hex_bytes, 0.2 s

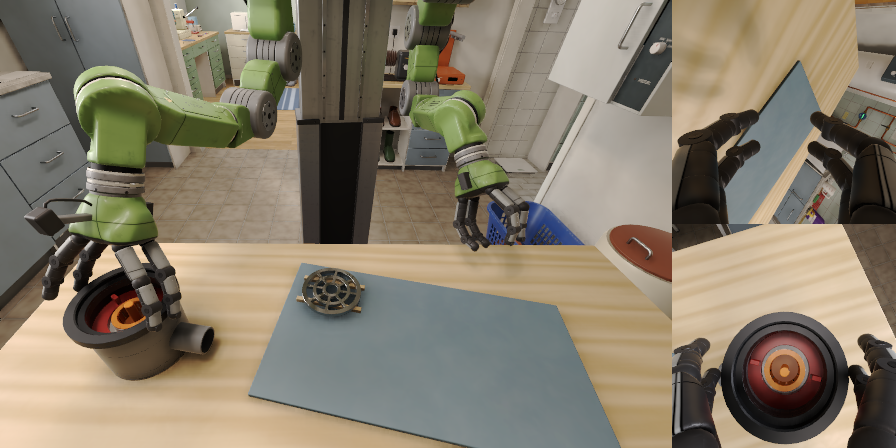R -289 345 257, -12 88 -47, -96 1 27, 126, tips 18 -82 142, 18 82 142, -18 78 143, -18 -79 143. L 314 367 435, 25 69 -68, 47 -70 -53, 52, tips 18 34 146, 18 -34 146, -18 -34 146, -18 35 146. Base. Camera 468, 2 61 79, 100 -3 0

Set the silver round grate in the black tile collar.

8008008008008008000008008008008008008008008158008007F47FC80080080080080080095B800800800800800800800800800800800800800800800
